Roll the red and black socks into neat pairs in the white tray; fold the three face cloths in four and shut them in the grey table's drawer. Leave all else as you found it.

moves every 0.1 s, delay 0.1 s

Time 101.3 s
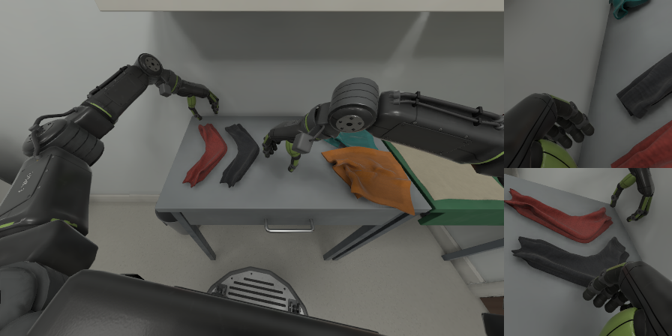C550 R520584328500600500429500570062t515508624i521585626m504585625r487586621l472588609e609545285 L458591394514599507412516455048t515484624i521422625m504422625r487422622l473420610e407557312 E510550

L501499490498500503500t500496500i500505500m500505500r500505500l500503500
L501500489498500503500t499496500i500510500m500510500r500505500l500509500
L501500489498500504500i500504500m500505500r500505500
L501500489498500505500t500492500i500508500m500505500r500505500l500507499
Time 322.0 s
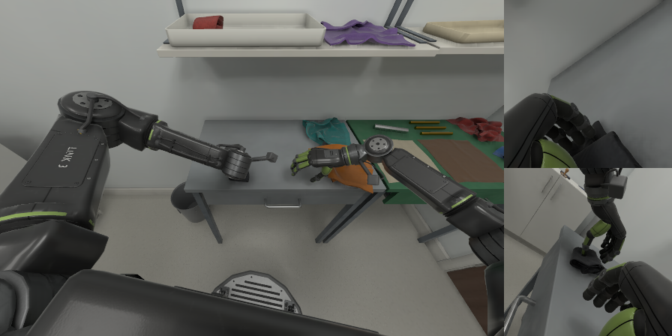C550 R547618339463593506408463516062t515508624i521585626m504585625r487586621l472588609e617578268 L488620355494596527520527406045t515483624i521423625m504423626r487423621l472420609e426549321 E510550

L500498495508500502500t500496500i500504500m500503500r500503500l500504500
L500498495506500501500t500496500i500501500m500501500r500506500l500505500
L500499495504500501500t500496500i500504500m500504500r500504500
L500499495i500502500m500501500r500505500l500505500
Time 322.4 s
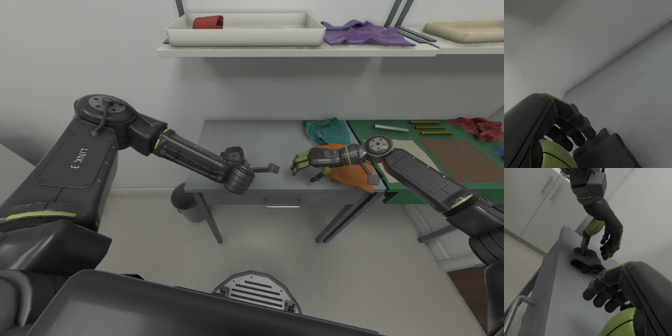C550 R547618339463593506408463516062t515508624i521585626m504585625r487586621l472588609e617578268 L488620354492592538519538410039t515480624i521426625m504425625r488427621l472425609e429550322 E510550

L500499496t500494499i500504500m500502500
L499500498494500498500t500499500i500501500r500504500l500504500
L499500499487500497500t500495500i500503500m500502500e490491497
L499499501485500497500t500501500i500501500m500501500r500503500l500502500
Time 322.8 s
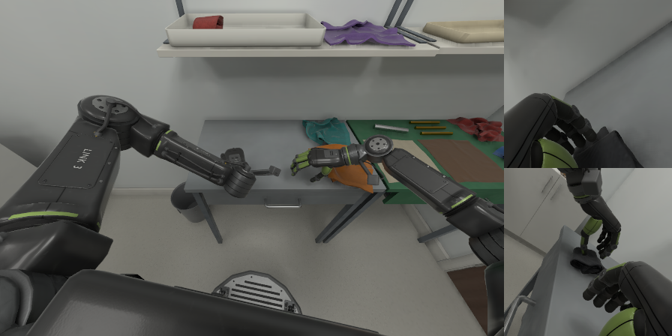C550 R547618339463593506408463516062t515508624i521585626m504585625r487586621l472588609e617578268 L488620352493595530520531407032t515476624i521430625m504428625r488432621l472430609e427549321 E510550

L499499501485500497500t500495499i500503499m500502499l500502500
L498501501484500496500t500502500i500499500m500501500r500497500l500496500
L498501501485500496500t500504500i500497500m500499500r500494500l500494500
L499500501485500497500t500505501
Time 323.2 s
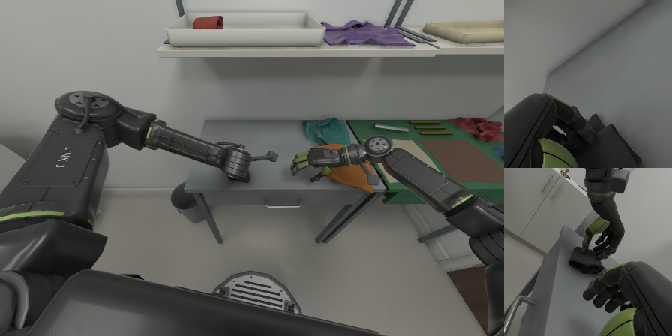C550 R547618340463593506408463516062t515508624i521585626m504585625r487586621l472588609e617579268 L488621352498599510521510403029t515474624i521431625m504429625r488432621l472430609e422547319 E510550

L499500500486500497500t500505500i500496500m500497500r500495500l500495500
L500500499491500498500
L500500497497500499500t500505500i500496500m500496500r500496500l500496500
L500500496
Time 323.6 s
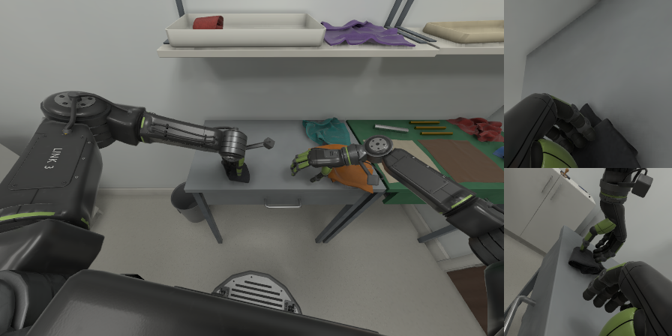C550 R547618339463593506408463516062t515508624i521585626m504585625r487586621l472588609e617579268 L488621352501600493521493402039t515480624i521426625m504426625r488426621l472423609e420547319 E510550

L500500496501500500500t500505500i500495500m500495500r500495500l500496500
L500500497502500500500t500503500
L500500497502500500500t500504500i500495500m500496500r500495500l500495500
L500500496502500501500
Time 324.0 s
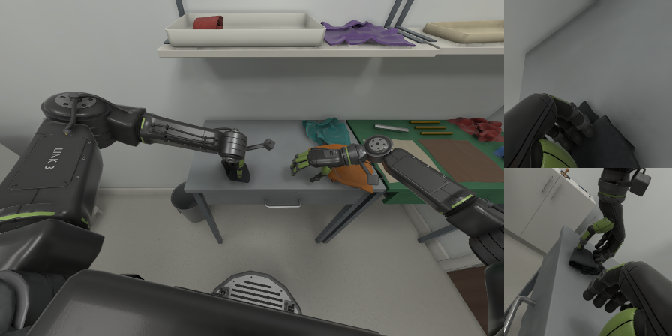C550 R547618339463593506408463516062t515508624i521585626m504585625r487586621l472588609e617579268 L489622350501600495521495402048t515485624i521422625m504421625r488421621l472419609e420548319 E510550

L500500496503500501500t500505500i500496500m500496500r500496500l501496500
L500500496
L500500496502500500500t500505500i500496500m500495500r500496500l500496500e504497501
L500500496503500500500l500498500e504498501
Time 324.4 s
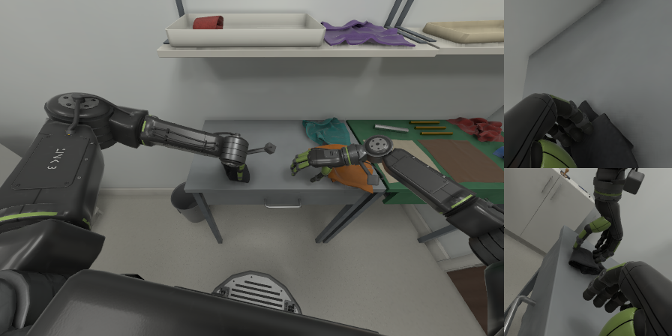C550 R547618339463593506408463516062t515508624i521585626m504585625r487586621l472588609e617579268 L489622349500600498521498402057t515489624i521417625m504417625r488417621l473414609e421547319 E510550

L501500496504500501500t500504500i500496500m500496500r500496500l500496500
L500501496504500501500l500498500
L500502496506500502500t500503500i500497500m500497500r500497500l500497499
L500504496510500502500l500499500
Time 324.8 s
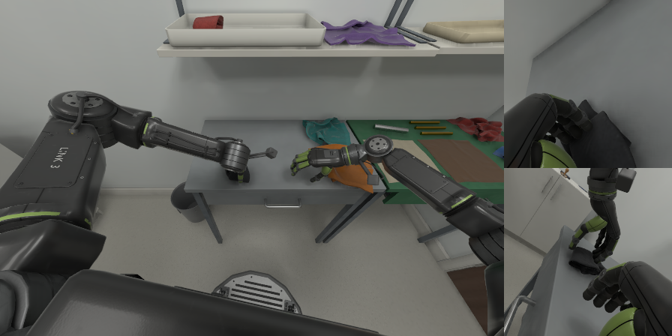C550 R547618339463593506408463516062t515508624i521585626m504585625r487586621l472588609e617578268 L489623348499600504521504402065t515493624i521413625m504413625r487413621l472410609e423548320 E510550

L500505496514500503500t500502500i500497500m500498500r500497500l500498499
L500506496515500503500
L500505497514500503500t500499500i500501500m500501500r500501500l500499500
L500504499509500502500
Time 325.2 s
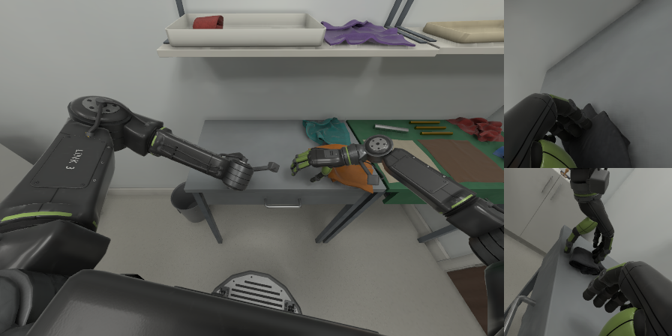C550 R547618340463593506408463516062t515508624i521585626m504585625r487586621l472588609e617578268 L489625348495597523520524405070t515495624i521410625m504411625r487410621l473411609e428552321 E510550

L499501501504500501500i500501500m500500501r500505500l500502500
L498500502502500500500t501494500i500503500m500501500r500506500l500505500
L498500502t501492500i500504500m500502500l500505500
L499500502501500500500t501491500i500505500m500503499r500504500e503497501
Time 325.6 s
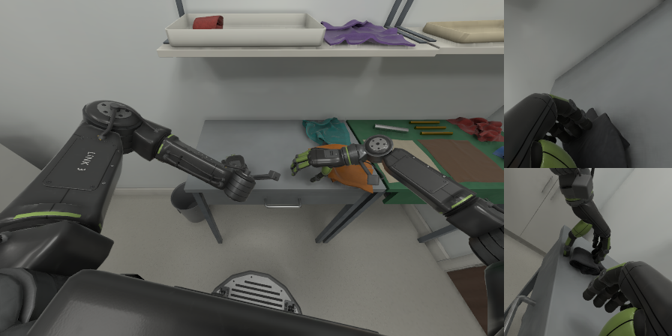C550 R547618340463593506408463516062t515508624i521585626m504585625r487586621l472588609e617579268 L489626349494595530520531407064t515492624i521413625m504412625r488415621l473414609e429553322 E510550

Re500499500 L499500502502500501500t500494500i500504500m500504500r500504500l500503500
L499499502502500501500t500493500i500505500m500505500r500504500l500504500
L499499502502499500500t500493499i500505500m500505500r500504500l500504500
L498501501502500500500t500494499i500505500m500504500r500504500l500504500
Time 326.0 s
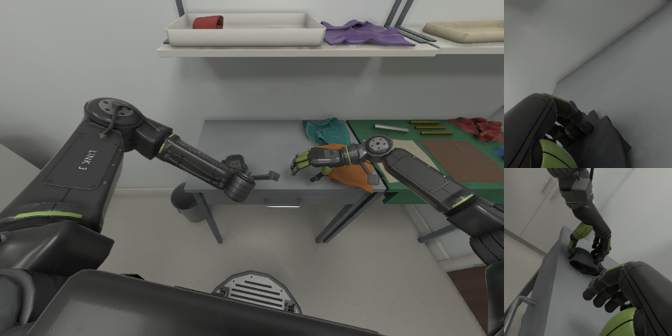C550 R547618340463593506408463516062t515508624i521585626m504585625r487586621l472588609e617578268 L488626350493594532520533408050t516483624i521419625m504417625r488420621l473419609e430553322 E510550

L499499501503500501500t500495499i500505500m500504500r500505500l500504500
L499499501503500501500t500495500i500505500m500504500r500505500l500504500
L499499501503500500500i500504500m500504500r500504500l500504500
L499500501503500500500t500496500i500504500m500504500r500503500l500504500
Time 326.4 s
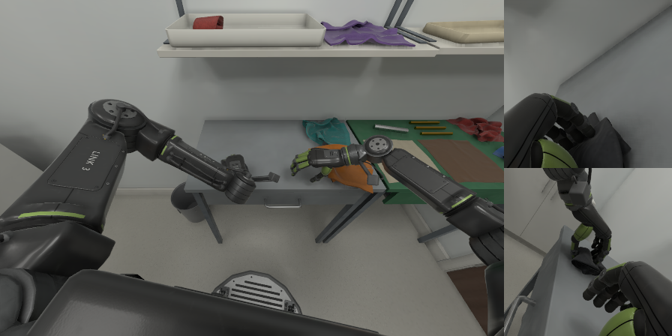C550 R547618339463593506408463516062t515508624i521585626m504585625r487586621l472588609e617578268 L488626351492593536519537409038t516477623i521425625m504422625r488426621l473423609e431553322 E510550

L499500501503500501500t500496500i500504500m500504500r500504500l500504500
L499500500503500501500t500496500i500504500m500504500r500504500l500504500
L499500500504500501500t500496500i500504500m500504500r500504500l500503500
Lt500496500m500504500r500504500l500503500
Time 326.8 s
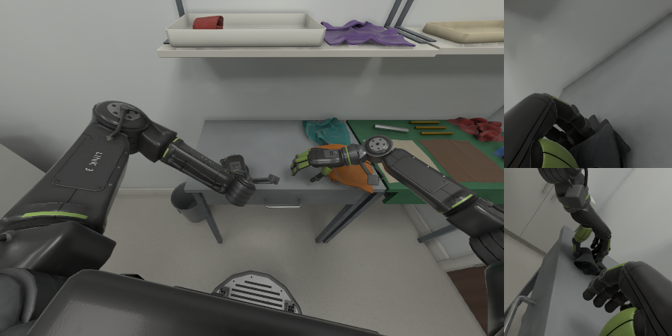C550 R547618340463593506408463516062t515508624i521585626m504585625r487586621l472588609e617578268 L488626351491591540519541411030t516473624i521430625m504427625r488430621l473428609e433554322 E510550

Lt499498500i500502500l500503500
Lt499500500i500502500m500502500r500503500l500504500
Lm500502500r500503500l500504500
Lt500501500
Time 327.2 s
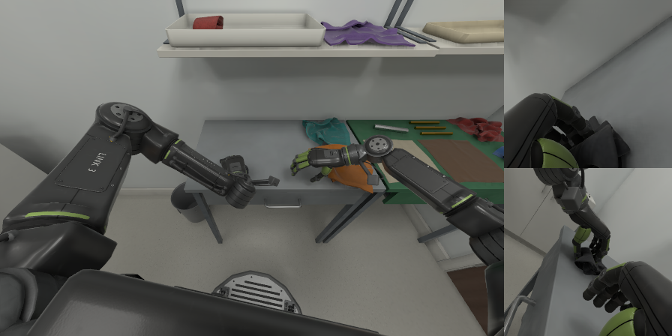C550 R547618340463593506408463516062t515508624i521585626m504585625r487586621l472588609e617578268 L488627352490590542519543412025t515471624i521432625m504430625r488434621l472432609e433555322 E510550

Lt500501500r500502500
hold
L499498500497499499500t500501500
L499496502492498498500
L498495505488497497500
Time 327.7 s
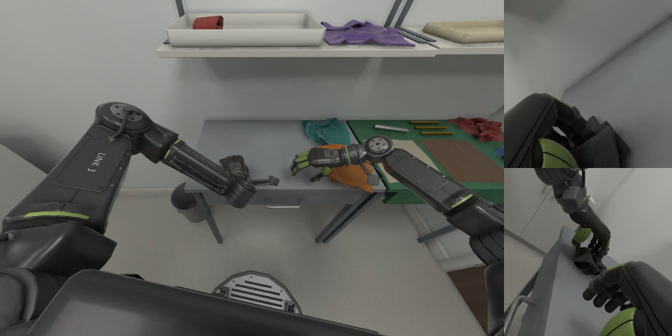C550 R547618340463593506408463516062t515508624i521585626m504585625r487586621l472588609e617578268 L488626352491592538520539410026t515472624i521433625m504431625r488436621l472434609e431554322 E510550

L498494505486497496500i500499500
L498494505485497496500t500501500
L498495505486497496500
L497495505486497496500
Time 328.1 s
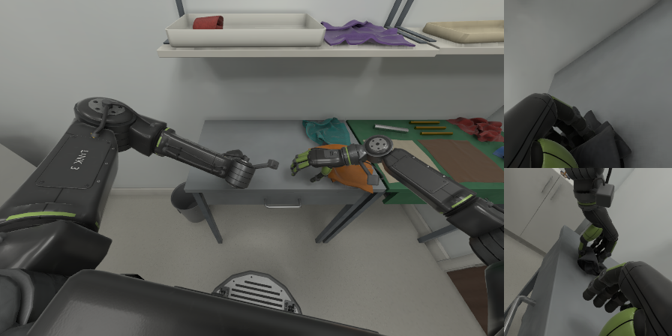C550 R547618339463593506408463516062t515508624i521585626m504585625r487586621l472588609e617578268 L488625353495598518526519405027t515473624i521432625m504431625r488436621l472434609e426550321 E510550

L498495505486498496500
L498495505486498495500e492492497
L497496505486497495500
L497497506486497495500
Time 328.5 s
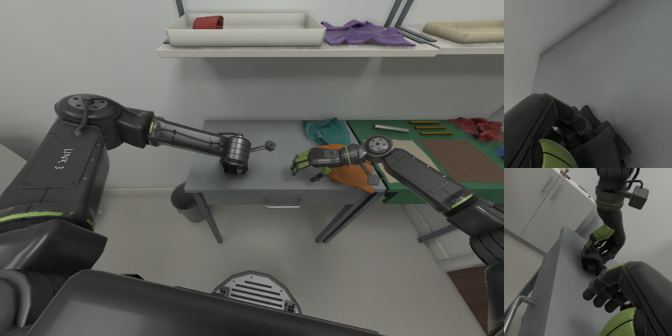C550 R547618339463593506408463516062t515508624i521585626m504585625r487586621l472588609e618578268 L487623355501600497530497405028t515474624i521432625m504431625r488436621l472434609e422547319 E510550

L497497506486497495500
L497498505486497495500
L496497506487497495500
L496497506487497495500
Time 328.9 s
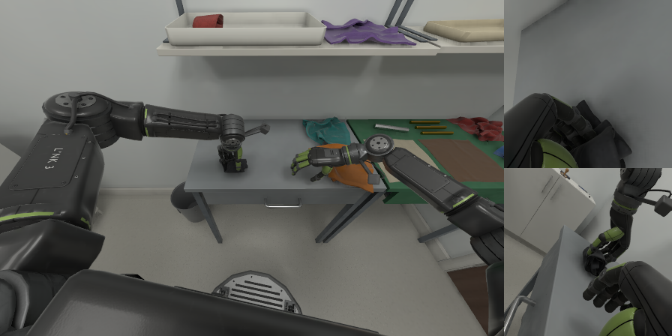C550 R547617339463593506408463516062t515508624i521585626m504585625r487586621l472588609e618578268 L486622357509597476533474409028t515474624i521432625m504431625r488436621l472434609e420548319 E510550

L496498506486498495500
L497499506486499494500
L497499506487499494500
L497500505487499495500
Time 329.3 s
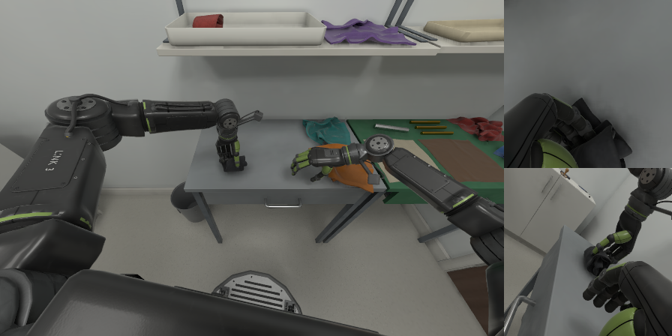C550 R547617339463593506408463516062t515508624i521585626m504585625r487586621l472588609e618578268 L486621359518588457533453418028t515474624i521432625m504431625r488436621l472434609e421550319 E510550

L497500505486500495500
L497501506486500494500
L496501506486500494500
L496501506487500495500
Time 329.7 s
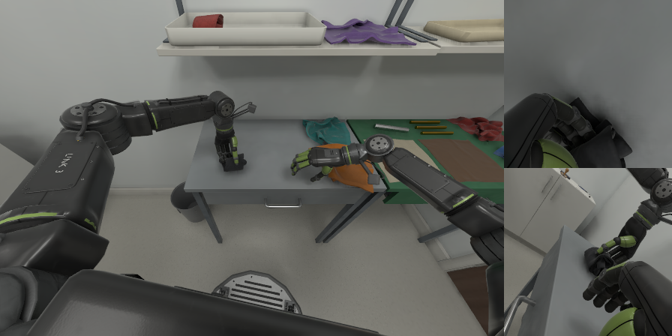C550 R547617339463593506408463516062t515508624i521585626m504585625r487586621l472588609e618578268 L484621361526574437528432432028t515474624i521432625m504431625r488436621l472434609e425555320 E510550

L497501505487500495500
L498500504489500495500
hold
L499499499499500500500
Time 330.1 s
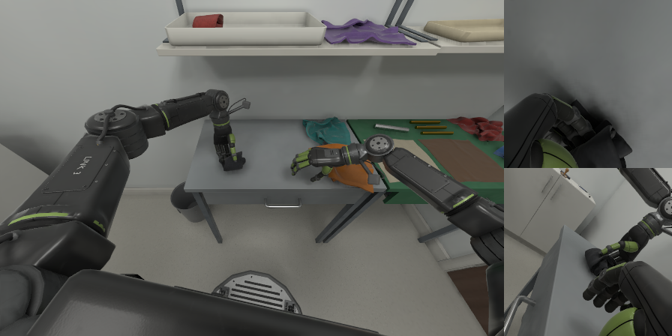C550 R547617339463593506408463516062t515508624i521585626m504585625r487586621l472588609e618578268 L484621363530562427523421443028t515474624i521432625m504431625r488436621l472434609e431558321 E510550

hold
hold
L500499499
hold
Re498497500 L500499500501500500500
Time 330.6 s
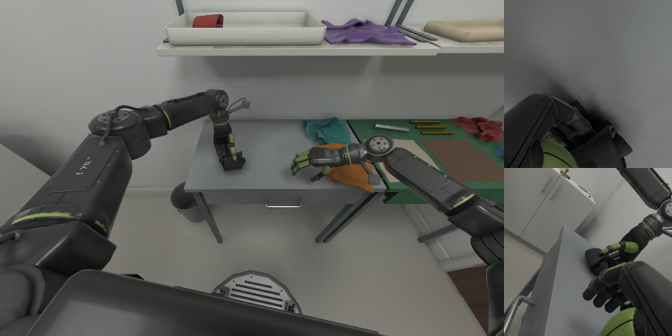C550 R547617339463593506408463516062t515508624i521585626m504585625r487586621l472588609e618578268 L484621363529562427523421443028t515474624i521432625m504431625r488436621l472434609e431558321 E510550

L498499503507500502500t500501500i500499500m500499500r500498500l500498500
L496499506512500505500t500503500i500498500m500498500r500494500l500494500
L496499505514500506500t500504500i500497500m500497500r500492500l500492500
L498497504515500506500i500497500r500493500l500493500
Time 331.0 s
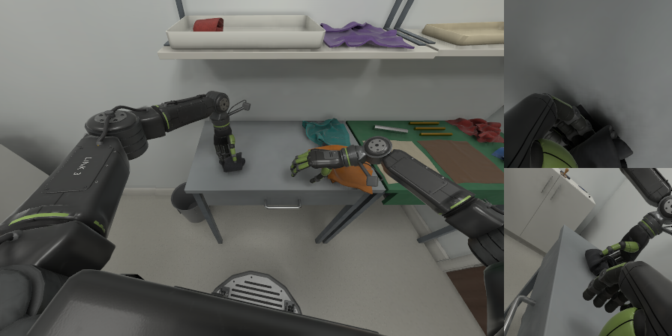C550 R547619339463593506408463516062t515508624i521585626m504585625r487586621l472588609e617579268 L483623365526571435527430434031t515476624i521430625m504430625r488433621l472431609e427557321 E510550

L498496503515500506500
L499496502515500506500i499500500r500499500l500499500
L499495501515500505500i500501500
L500495499514500505500t500499500r500505500l500505500
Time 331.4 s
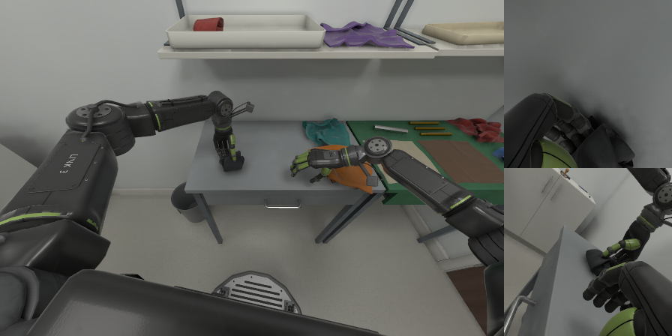C550 R547619339463593506408463516062t515508624i521585626m504585625r487586621l472588609e617579268 L482623367519586453532449420035t515478624i521428625m504428625r488428621l472426609e423553320 E510550

L500494497514500506500t500495500i500502500m500501500r500506500l500506500
L501494496515500506500t501491499i500504499m500502500e497490499
L501495496515500506500e500490500
L501495497514500507500t500494499i500504499m500503500r500502500l500502500e501493500
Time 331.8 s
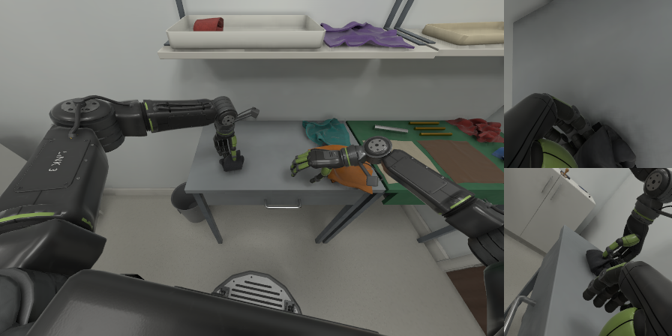C550 R547619339463593506408463516062t515508624i521585626m504585625r487586621l472588609e617579268 L482621367511596473536471411027t516472623i521431625m504429625r488433621l472431609e421549319 E510550

L500496496514500507500l500502500e504494501
L501496496515500506500t500497500i500502500m500503500r500502500l500502500
L501496496515500506500t500499500r500502500l500502500
L501495496514500506500t500500501m500501500
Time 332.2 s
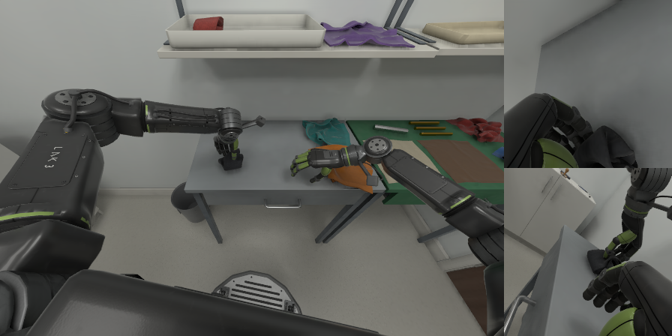C550 R547619339463593506408463516062t515508624i521585626m504585625r487586621l472588609e617579268 L482619367502600495537494407020t516468623i521434624m504432625r488435621l472433609e422546319 E510550

L501496496514500506500t500503501i500499501m500499500r500499500l500499500
L501497496514500506500t500504501m500499500r500497500l500497500
L501498495513500505500t500505501i500498501r500496500l500496500
L502498495510500504500t500501500r500502500l500502500
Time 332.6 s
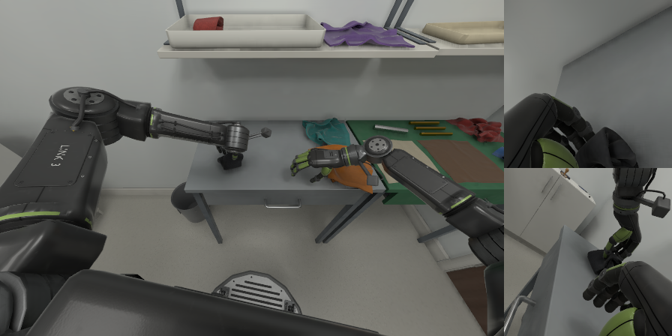C550 R547619339463593506408463516062t515508624i521585626m504585625r487586621l472588609e617579268 L482618367493598516537517409023t515471624i521433625m504432625r488434621l472432609e425546320 E510550

L501498494508500503500t500495499i500502499m500501500r500504500l500504500
L501498494506500502500t500490498i500505499m500502500
L501499494505500502500
L501499495t500501501i500503501m500504500
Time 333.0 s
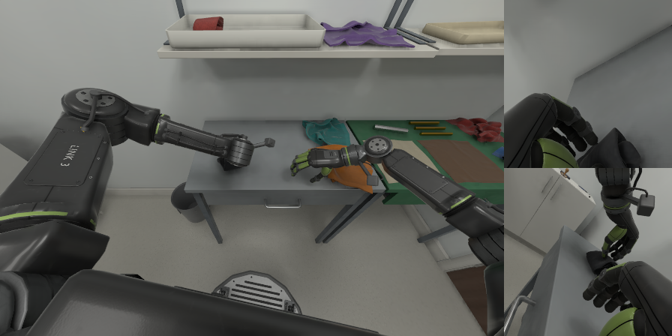C550 R547619339463593506408463516062t515508624i521585626m504585625r487586621l472588609e617579268 L483617365489596527536529411016t515466623i521436625m504433625r488437621l472435609e428547321 E510550

L500499497496499499500t500503501i500499500m500501500r500502500l500502500e500496500
L500499499489500496500t500498500i500501500m500502500
L499498501485500494500t500493499i500503499m500502500r500503500l500503500
L498499501485500493500t500493498
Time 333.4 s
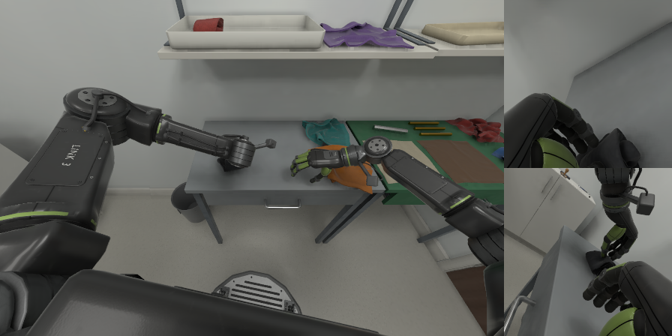C550 R547619339463593506409463516062t515508624i521585626m504585625r487586621l472588609e617579268 L483618364492598518537520409014t515465623i521437625m504436625r488439621l472437609e425546320 E510550

L498499501485500493500t500496499r500502500l501502500
L498500501485500494500t500499500m500501500
L499500501486500494500t500503501i500499500r500499500l500499500
L499500501486500494500t500508502i500497501m500499500r500496500l500496500
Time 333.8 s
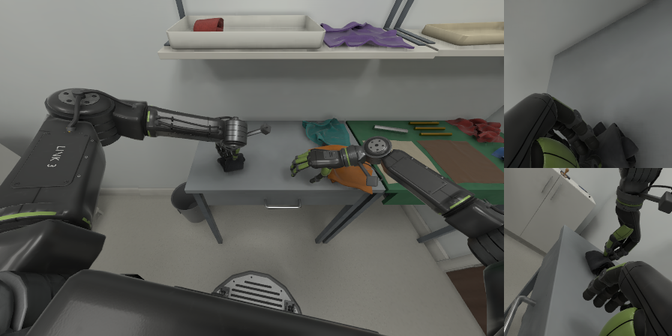C550 R547619339463593506408463516062t515508624i521585626m504585625r487586621l472588609e617579268 L483619364502600493538493408007t515460623i521440624m504438625r488441621l473439609e421546319 E510550

L499501501486500494500t500510502i500496501m500498500r500494500l500494500
L499501501485500494500t500510501i500495501m500496500r500493500l500493500e500502500
L499501501486500494500i500496500
L499500500488500494500t500506500i500495500m500495500r500495500l500495500
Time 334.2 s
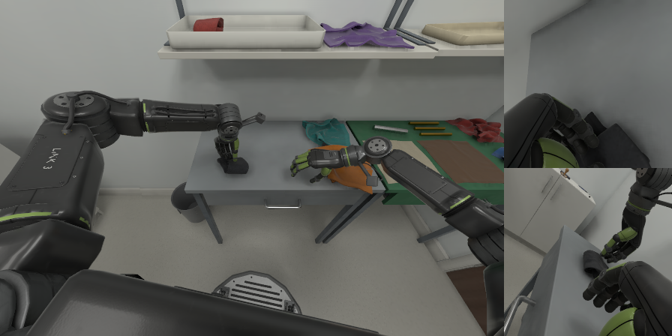C550 R547619339463593506408463516062t515508624i521585626m504585625r487586621l472588609e617579268 L483619364510596474536472411020t515470624i521435625m504435625r488434621l472432609e421547319 E510550

L499500498493500497500
L500501497t500505500i500495500m500495500r500496500l500496500
L501501495503500502500i500497500l500497500
L501500495507500503500t500505500i500496500m500496500r500496500l500496500
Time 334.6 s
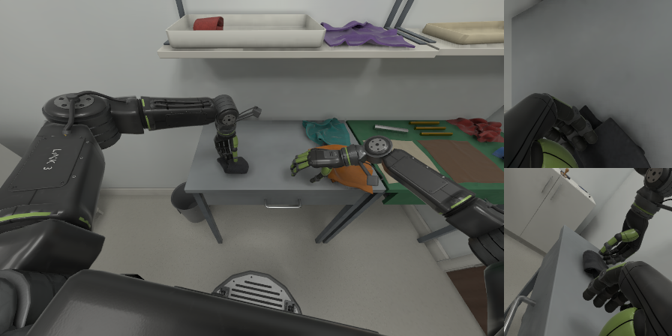C550 R547619339463593506408463516062t515508624i521585626m504585625r487586621l472588609e617579268 L484619363513593466535463414031t515476624i521430625m504430625r488430621l472428609e421548319 E510550

L502499495508500503500i500497500l500497500
L502500495508500503500t500505500i500496500m500496500r500495500l500495500
L501501494507500503500i500497500
L501500495507500503500t500504500i500496500m500496500r500495500l500496500
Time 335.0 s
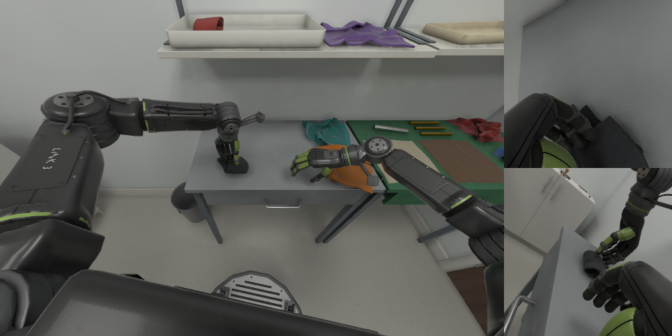C550 R547619339463593506408463516062t515508624i521585626m504585625r487586621l472588609e617579268 L484620361509597477537475410040t515481624i521426625m504426625r488425621l472423609e421547319 E510550

L502500495508500503500t500503500i500497500m500497500r500497500l500497500
L502501495508500503500t500505500i500495500m500495500r500496500l500496500e506497502
L501501494509500503500
L502501494510500504500t500504500i500497500m500497500r500497500l500497500
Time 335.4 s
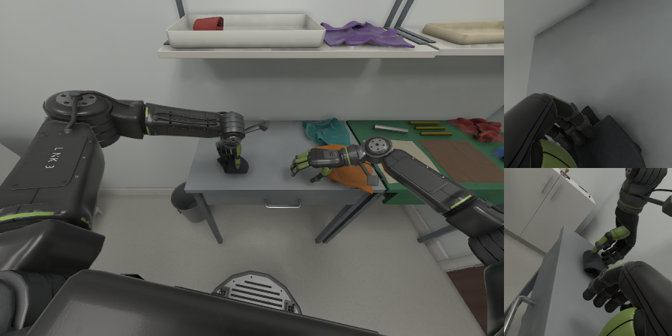C550 R547619339463593506408463516062t515508624i521585626m504585625r487586621l472588609e617579268 L485621360504599488537487408049t515485624i521421625m504421625r487421621l472418609e422546319 E510550

L502504494512500505500t500502500i500498500
L501505495513500506500t500502500i500498500m500498500r500498500l500498500
L500505496514500506500
L501505496515500506500t500503500i500497500m500497500r500497500l500497500
